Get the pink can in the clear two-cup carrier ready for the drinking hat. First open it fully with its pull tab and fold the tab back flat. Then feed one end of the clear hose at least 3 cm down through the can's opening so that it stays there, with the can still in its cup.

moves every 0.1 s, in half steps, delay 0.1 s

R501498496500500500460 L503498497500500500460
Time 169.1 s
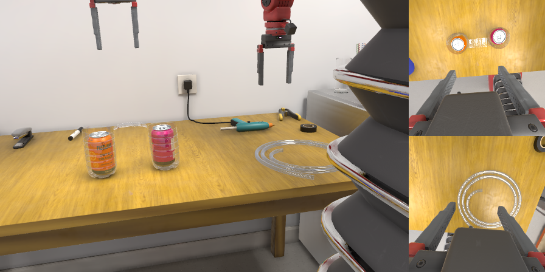C518 R553542511500600499598500520080e577465467 L445509470500600500598500521080e456447422

R482500496503490505460 L510514503500500500460
R449506494504476514460 L519540512500500500460e511538518
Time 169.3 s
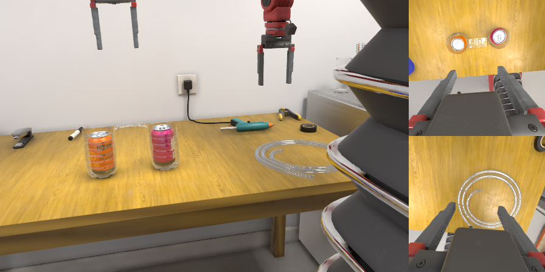C518 R553542511500600500598500521075e577466467 L445509470500600500598500521063e456447422

R411512488505458523460 L531570523500500500460e519560525
R379520484509444530467 L542594533500500500469
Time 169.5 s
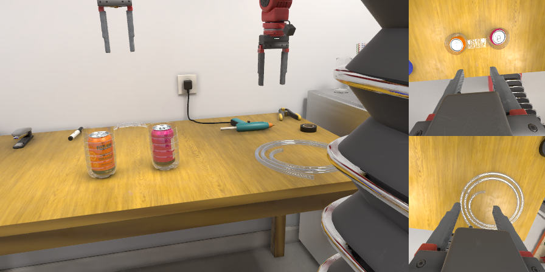C518 R549542510497600501596503527053e576466467 L447512471500600500598500521042e456448423

R359526475512434535500 L548610534
R352524471517432537500 L552616534
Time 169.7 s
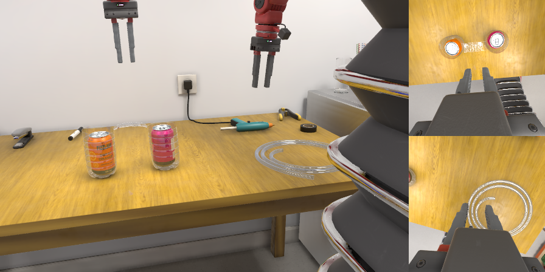C518 R540544509489599501590510542027e574470466 L450520474501600500598499521018e458454425

R379518471517444531500e476546482 L557618533501502503500e540578532
R426512476510464520500e483534486 L558622527e539582527
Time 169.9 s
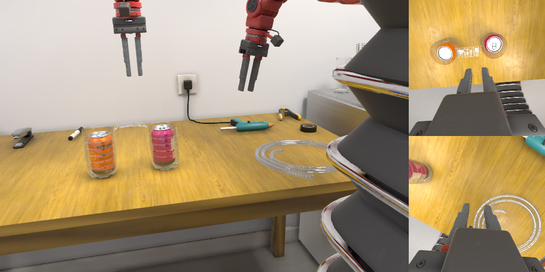C518 R525547507477597503577517561027e570477464 L455532478500600499598500521018e462461429

R466502489e490518497 L560622528
Re495512503 L558620527
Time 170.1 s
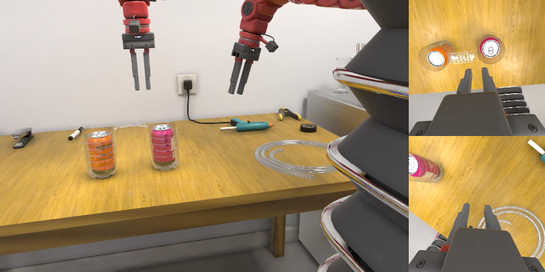C518 R521547506473596503572518567027e570479463 L459542480500600499598500520018e465468431

R499498497501498503500 L555610526
L544592519502500501500
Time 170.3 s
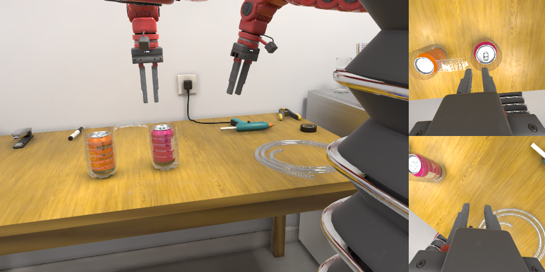C518 R521547506472596503572519567027e570479463 L462549482500600499598500520018e467470433

L532562512
L517534506
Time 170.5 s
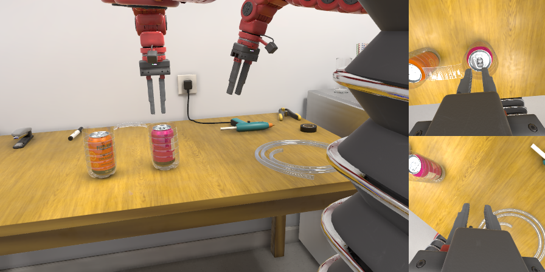C518 R521547506472596503571519568027e570480463 L466557484500600499598500520018e470474435

hold
L503502499
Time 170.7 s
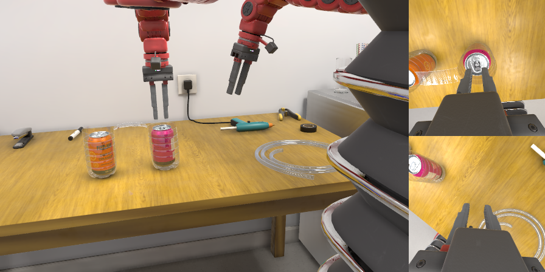C518 R521547506472596503571519568027e570480463 L467559484500600499598500520018e471476436

hold
hold
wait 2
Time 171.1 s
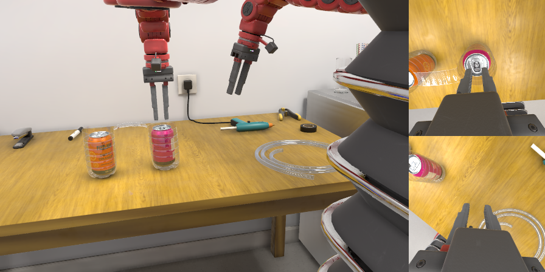C518 R521547506472596503571519568027e570480463 L467560484500600500598500520018e472477436

R501496496 L503494497
R504496495
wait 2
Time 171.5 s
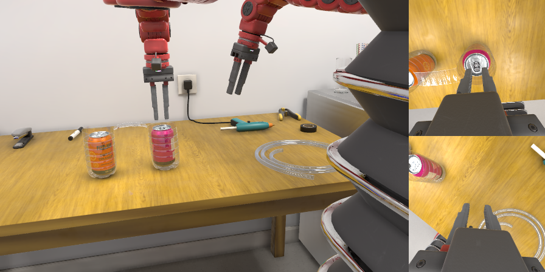C518 R521547505472596503571519568027e570480463 L467559484500600500598500520018e472476436

hold
L501498498
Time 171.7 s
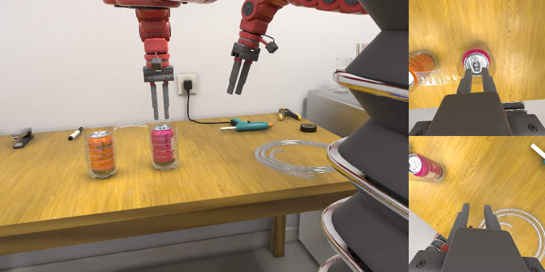C518 R521547505472596503571519568027e570480463 L467559484500600500598500520018e472476436

L501512496500498500500
L501528496500496500500
L503536497
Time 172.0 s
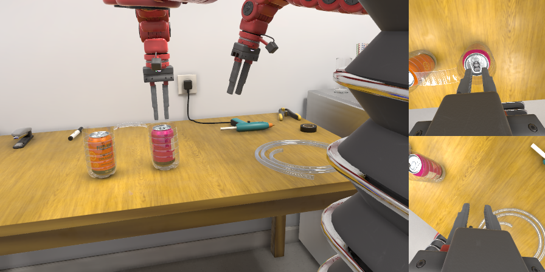C518 R521547505472596503571519568027e570480463 L467560484500600500598500520018e472477436

L503534499
L503526497
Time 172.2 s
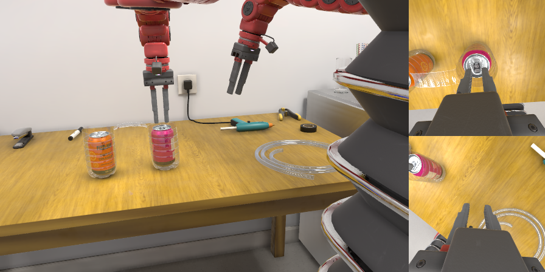C518 R521547505472596503571519568027e570480463 L467564484500600500598500522018e472479437

L501520496
L501512496
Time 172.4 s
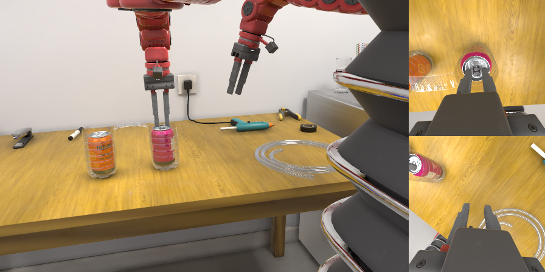C518 R521547505472596503571519568027e570480463 L467565484500600500598500522018e472479437

L501506496
hold
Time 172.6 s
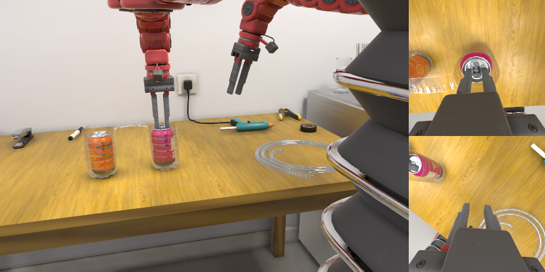C518 R521547505472596503571519568027e570480463 L467567484500600500598500522018e472480437

R501498498
hold
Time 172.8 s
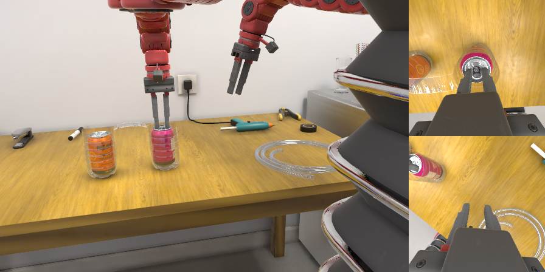C518 R521547505472596503571519568027e570480463 L467567484500600500598500522018e472480437

hold
L501500496500500500482
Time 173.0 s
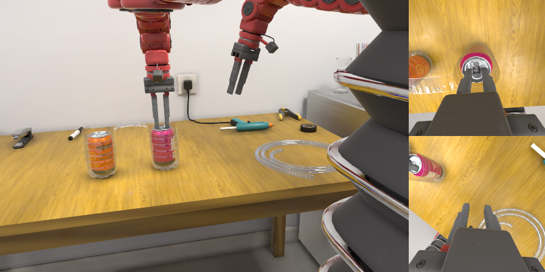C518 R521547505472596503571519568027e570480463 L467567484500600500598500522018e472480437

L503498497
hold
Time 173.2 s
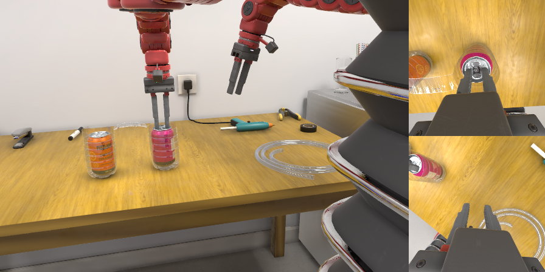C518 R521547505472596503571519568027e570480463 L467567484500600500598500522018e472480437

L503498499500502500500
L501494498500520500500
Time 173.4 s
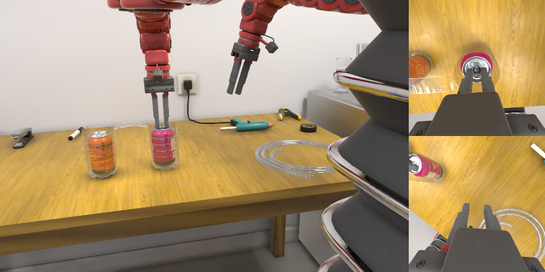C518 R521547505472596503571519568027e570480463 L467567484500600500598500522014e472480437

L501490498500542500500
L499490497500568500500
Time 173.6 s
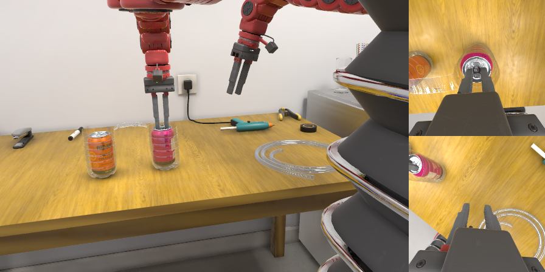C518 R521547505472596503571519568027e570480463 L467567484500600500599500517014e472480437

L499490496500586500500
L499492496500596500500
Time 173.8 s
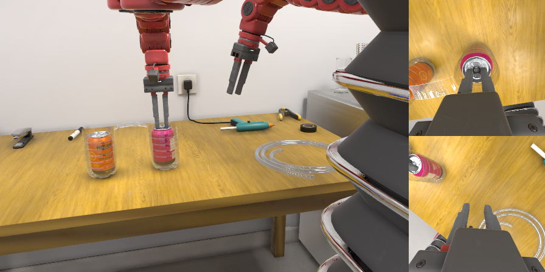C518 R521547505472596503571519568027e570480463 L467567484500600500600500504014e472480437

L499492497502602501500
L498494499502604501500
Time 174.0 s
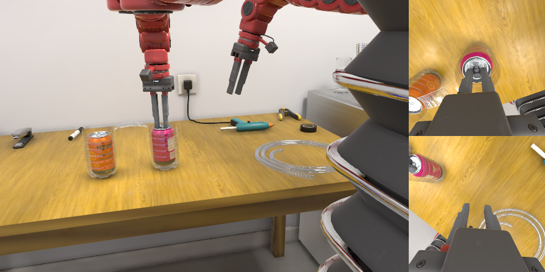C518 R521547505472596503571519568027e570480463 L467566484500600500598500479014e472481437

L498494499502604501500
L499494497500604500500
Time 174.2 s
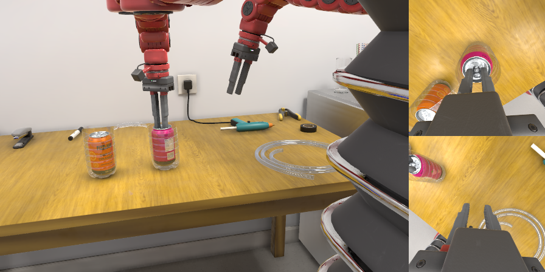C518 R521547505472596503571519568027e570480463 L467566484500600500584500446014e471481436

L498494499500604500500
L500494500500604500500
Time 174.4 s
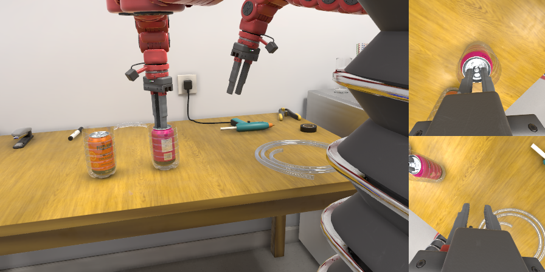C518 R521547505472596503571519568027e570480463 L466566484500600500566500425014e471481436

L500494500502604501500
L500494500502604501500
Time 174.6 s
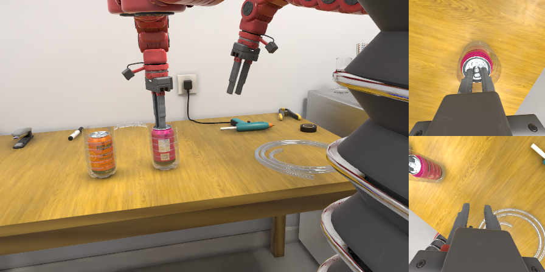C518 R521547505472596503571519568027e570480463 L466566484500600500542500409014e471482437

L498494499502598501500
L501498498499572502500
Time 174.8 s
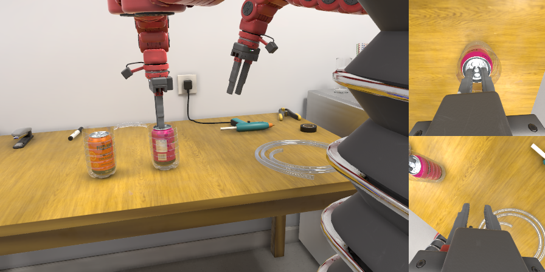C518 R521547505472596503571519568027e570480463 L466566484500600500522500403014e471481436

L503500499501542504500
L503500499501518515500
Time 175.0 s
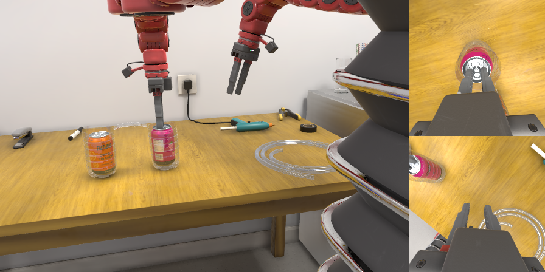C518 R521547505472596503571519568027e570480463 L466566484500600500498500400014e471482436

L503496499502506526500
L503496497503500535500
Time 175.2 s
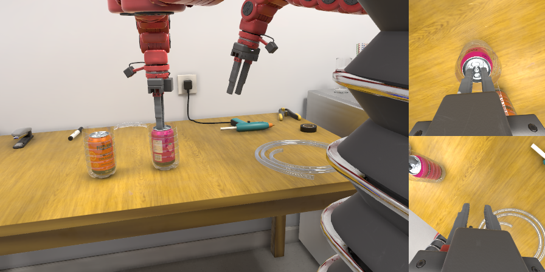C518 R521547505472596503571519568027e570480463 L466567485496600501491500400014e474480437

L504494495504500541500
L504494495503500543500
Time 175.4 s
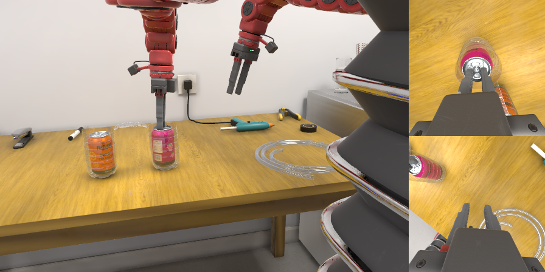C518 R521547505472596503571519568027e570480463 L466566484486599502491501400014e479477437

L503494497503500543500
L501494496502500532500
